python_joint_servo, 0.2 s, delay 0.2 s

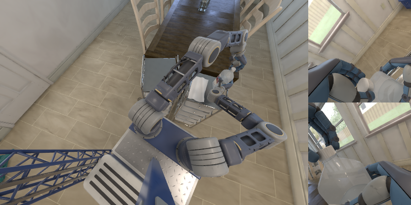R joints 48 101 66 107 -13 -78 11, 835 -149 870, 91 37 -19, 37 -93 0, 72, tips 13 -5 105, 18 82 106, 3 77 106, -10 76 102. L joints -9 64 17 45 21 54 -70, 848 -144 964, 0 0 -100, -26 96 0, 29, tips 13 -18 105, 18 -60 106, 3 -59 106, -10 -60 102. Torso joints 553. Camera 113 33 1521, 34 23 -91, 56 -83 0
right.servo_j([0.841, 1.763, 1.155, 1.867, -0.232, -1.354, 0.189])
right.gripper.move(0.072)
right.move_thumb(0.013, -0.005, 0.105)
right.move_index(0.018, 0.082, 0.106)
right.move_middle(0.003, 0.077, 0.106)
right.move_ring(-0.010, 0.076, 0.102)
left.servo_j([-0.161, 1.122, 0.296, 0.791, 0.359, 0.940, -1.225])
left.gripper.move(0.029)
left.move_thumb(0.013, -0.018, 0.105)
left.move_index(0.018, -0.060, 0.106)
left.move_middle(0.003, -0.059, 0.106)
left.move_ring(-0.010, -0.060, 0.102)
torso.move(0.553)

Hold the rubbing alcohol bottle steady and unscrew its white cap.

right.servo_j([0.841, 1.763, 1.156, 1.866, -0.230, -1.353, 0.188])
right.gripper.move(0.058)
right.move_thumb(0.013, 0.010, 0.107)
right.move_index(0.017, 0.073, 0.108)
right.move_middle(0.003, 0.071, 0.105)
right.move_ring(-0.010, 0.073, 0.102)
left.gripper.move(0.010)
left.move_thumb(0.013, -0.033, 0.101)
left.move_index(0.018, -0.050, 0.104)
left.move_middle(0.003, -0.053, 0.104)
left.move_ring(-0.010, -0.051, 0.102)
